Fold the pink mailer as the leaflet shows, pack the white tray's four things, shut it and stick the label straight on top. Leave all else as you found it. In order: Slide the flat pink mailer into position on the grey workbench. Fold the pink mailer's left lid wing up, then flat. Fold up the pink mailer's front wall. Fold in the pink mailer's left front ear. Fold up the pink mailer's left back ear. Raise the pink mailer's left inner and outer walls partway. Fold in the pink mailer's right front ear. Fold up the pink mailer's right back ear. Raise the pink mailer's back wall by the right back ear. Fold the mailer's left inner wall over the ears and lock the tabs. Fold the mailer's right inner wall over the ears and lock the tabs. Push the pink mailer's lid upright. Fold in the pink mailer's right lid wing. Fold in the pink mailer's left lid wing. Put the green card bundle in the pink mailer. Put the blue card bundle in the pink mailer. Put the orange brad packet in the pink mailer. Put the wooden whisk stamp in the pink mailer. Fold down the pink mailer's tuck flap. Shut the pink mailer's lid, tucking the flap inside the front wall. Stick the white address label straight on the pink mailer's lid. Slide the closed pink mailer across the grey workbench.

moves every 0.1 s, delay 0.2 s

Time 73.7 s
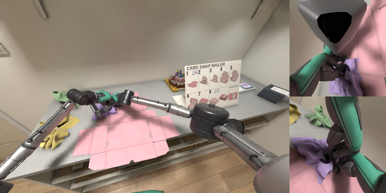C541 R455620363490597520436478574000t513568613i520539619m505541620r487551622l473553609e551566299 L443611356480594529435510424000t514448621i527447626m505462620r487452622l473451609e400585252 E494533

Rt506506496i499494497m500501501
Rt506506497
Rt506507496i499494497
Rt506510494i499492496m501500500
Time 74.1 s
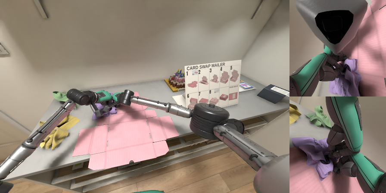C541 R455620363490597520436478574000t512568612i520539620m505540620r487551622l473553609e551566299 L443611356480594529435510424000t514448621i527447626m505462620r487452622l473451609e400585252 E494533

Rt506510493m500499500
Rt506511492i499491495
hold
Rt506505497i499494498m500501500
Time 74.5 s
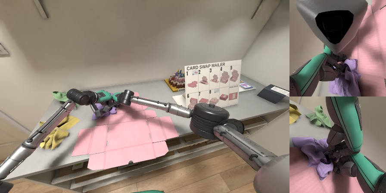C541 R455620363490597520436478574000t513568612i520539620m505540620r487551622l473553609e551566299 L443611356480594529435510424000t514448621i527447626m505462620r487452622l473451609e400585252 E494533

Rt507506496
Ri499494498
Ri499494497
hold
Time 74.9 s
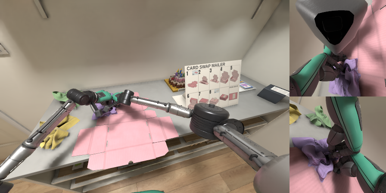C541 R455620363490597520436478574000t512568612i520539620m505540620r487551622l473553609e551566299 L443611356480594529435510424000t514448621i527447626m505462620r487452622l473451609e400585252 E494533

hold
Rt506508495i499492496m500500501
Rt507509494
Rt506508496i499493497
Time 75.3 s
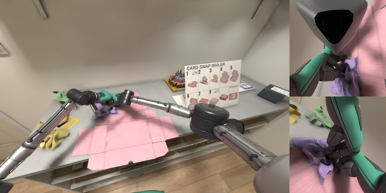C541 R455620363490597520436478574000t512568612i520538619m505540620r487551622l473553609e551566299 L443611356480594529435510424000t514448621i527447626m505462620r487452622l473451609e400585252 E494533

Rt506505498i499495498m500501501
Rt506503499i499496498m500502501
Rt506502500i499497499
Rt505503498i499496498
hold
Rt504502499i499498499
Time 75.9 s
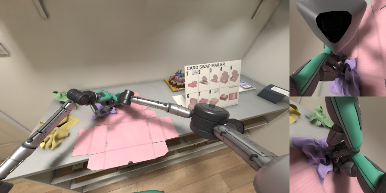C541 R455620363490597520436478574000t514568613i521539620m505541621r487551622l473553609e551566299 L443611356480594529435510424000t514448621i527447626m505462620r487452622l473451609e400585252 E494533

Rt506509494i499493496m500499499
hold
Rt505507496i499494498m501500500
Rt507508495i499493497
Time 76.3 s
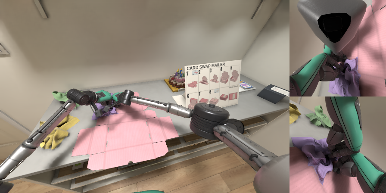C541 R455620363490597520436478574000t512569612i520538619m504541620r487551622l473553609e551566299 L443611356480594529435510424000t514448621i527447626m505462620r487452622l473451609e400585252 E494533

Rt507509494i499492497m500499500
hold
Ri499491495
Rt506501501i500497499m500502501
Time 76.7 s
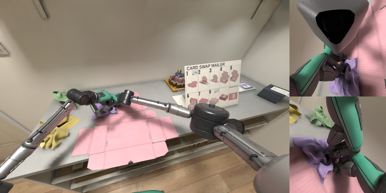C541 R455620363490597520436478574000t512569611i520539620m504541620r487551622l473553609e551566299 L443611356480594529435510424000t514448621i527447626m505462620r487452622l473451609e400585252 E494533

Rt506501500i500497499
Rt507505497i500495498m501500500
Rt507505498
Rt506506497i500494497
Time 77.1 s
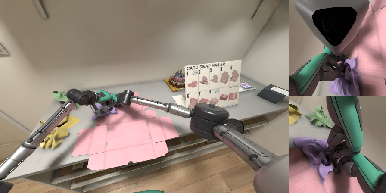C541 R454620363490597520436478574000t511569611i519537619m504541620r487551622l473553609e551566299 L443611356480594529435510424000t514448621i527447626m505462620r487452622l473451609e400585252 E494533

Rt506509495i499492496m500499500
Ri499491495m500499499
Rt505508495i499492495 L496499502
Rt506505498i499494497m501500500 L490494500
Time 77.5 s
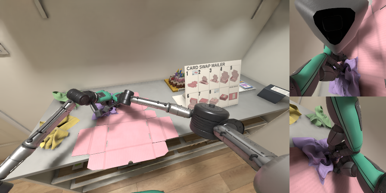C541 R455620363490597520436478574000t513570611i520538620m505541620r487551622l473553609e551566299 L443611356480594529435510424000t514448621i527447626m505462620r487452622l473451609e400585252 E494533

Rt507508494i499492496m500499500 L485490499
Ri499493496 L483489498
Ri499492496m500498499 L486490500
Rt506504498i499495498m501500500 L492493501t503487493i492519492m500497502
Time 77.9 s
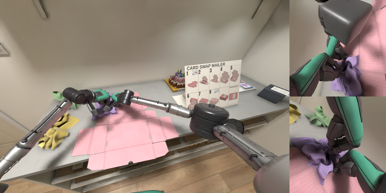C541 R455620363490597520436478574000t512570611i520538619m504541620r487551622l473553609e551566299 L439608355480594529435510424000t514447621i527447626m505462620r487452622l473451609e397583250 E494533

Rt507505497i499495498m501500500 Lt504483491i491521491m500498501
Lt505480489i493525489m500499501
Rt506508495i499493496m500498499 Lt506477486i494528487m500499501
Rt505508495 Lt507475484i493529486m500500501
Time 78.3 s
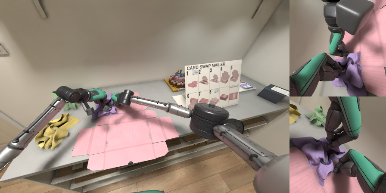C541 R454620362490597520436478574000t514570611i520537619m505542620r487551622l473553609e551566299 L436607354480594529435509424000t513446620i525445627m505462620r487452622l473451609e396582249 E494533

hold
Rt507504498i499495498m501500500 Lt507472481i493531485m500501500
Rt507506497i499495498m501499500
Rt507507496i499494497 L498496502
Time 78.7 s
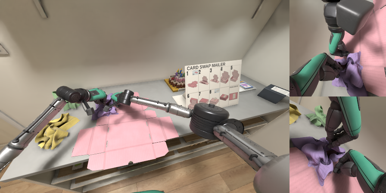C541 R454620362490597520436478574000t512570611i520536618m504541620r487551622l473553609e551566299 L436607354480594528435509424000t513446620i525445627m505462620r487452622l473451609e396582249 E494533

Rt505507495i499493496m500498499 L498497502
Rt505507495 L501502500502501503500
R505520500 L504508497503502506500
R504510502t507504498i499495498m501499500 L507513494503502507500
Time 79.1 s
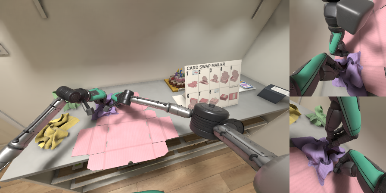C541 R454620363490597520436478574000t512571610i520537619m504542620r487551622l473553609e551566299 L436607354480594529435509424000t513445620i525445627m505462620r487452622l473451609e396582249 E494533

R502499504t507505497e499494503 L508515494502502507500
R505489506t506504498 L508512494503502507500t506478485i494528487m500500501
R508482507i499493496 L508505494504502508500t505485491i494523490m500498502
R510477506t504503499 L509501492504502508500t504492496i495519492m500496503
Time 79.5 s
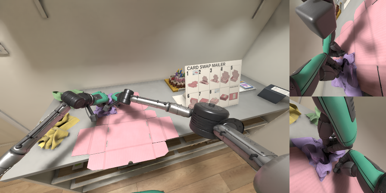C541 R455619363492598519436480574000t514571610i521540621m505542621r487551622l473553609e552564299 L439611352472590533432506427000t513445620i525445627m505462620r487452622l473451609e397584246 E494533

R510477505t504503498 L509499491504502509500
R510478504t505505497i498489494m500498499 L508500492504502509500
R510479505 L508501493504501508500t505488494i497522491
R506487504t505504498m500499499 L506501495502501505500t505485492i497525490m500497502
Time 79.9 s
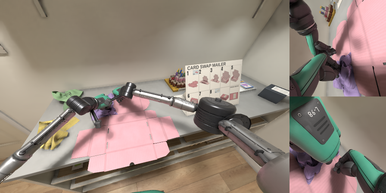C541 R459610365492598520436479574000t514571610i521541622m505542621r487551622l473553609e556560301 L442611349462584540430502429000t513445620i522444627m505462619r487452622l473451609e397585244 E494533

R503495501t505500501i499494496m501500500 Lt506481489i496527488m500499501
Rt505498502i499495497m500501501
R500500500t505502499i499492496m500499500 Lt504488494i496522491m500496503
Rt505506496i498489494m500498499 Lt504492497i495519493
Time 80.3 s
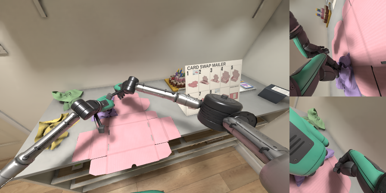C541 R461605366492598520436480574000t513571611i520541621m505542621r487551622l473553609e558559301 L444612347458580542429500430000t513445620i524445627m505462619r487452622l473451609e397586244 E494533

Rt505500501i499493496m501500500
R500500499t505495504i499496498m501502501
R501498498t505498502i499495498m501501501 L500499498
R501498498t505505497i499488493m500498499
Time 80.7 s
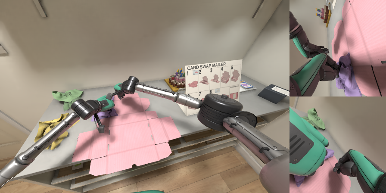C541 R461605366492598520436480574000t513571611i520541621m504542621r487551622l473553609e558559301 L444612347458580542429499430000t512445620i520443627m505462619r487452622l473451609e397586244 E494533

Rt505503498i499487493m500499499
R500500499t505500501i498491495m501500500
Rt505498502i499494497m501501500 L501500500
Rt505502499i499491495m500499500
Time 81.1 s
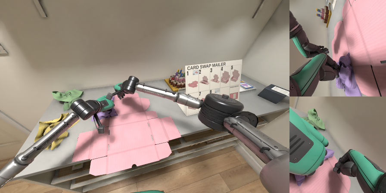C541 R462605366492598520436480574000t512571610i520540621m504542621r487551622l472553609e558559301 L444611347458580542429500430000t512445620i520443627m505462619r487452622l473451609e397585244 E494533

Rt505506496i498488493m500498499
Rt505505497
Rt506501500i499491496m501500500
Rt506502500i499492496
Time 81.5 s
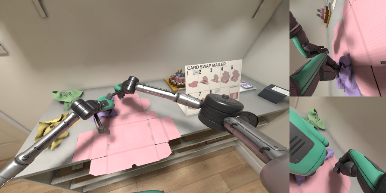C541 R462605366492598520436480574000t512571610i520541621m504542621r487551622l473553609e558559301 L444611347458580542429499430000t512445620i520443627m505462619r487452622l473451609e397585244 E494533

Ri499490495
Rt504502499m500499499
Rt504503498i498488493
Rt505502499m500499500
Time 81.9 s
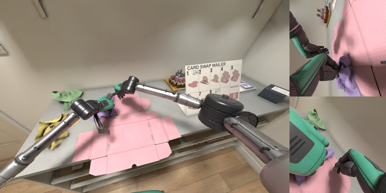C541 R462605366492598520436480574000t514571611i521544623m505542621r487551622l473553609e558559301 L444611347458580542429499430000t512445620i520443627m505462619r487452622l473451609e397585244 E494533

Rt506503499
Rt506505497i499489494m501499499
Rt505502500i499492496m501499500
Rt505504497i499489494m500498499
Rt505507496i498486492
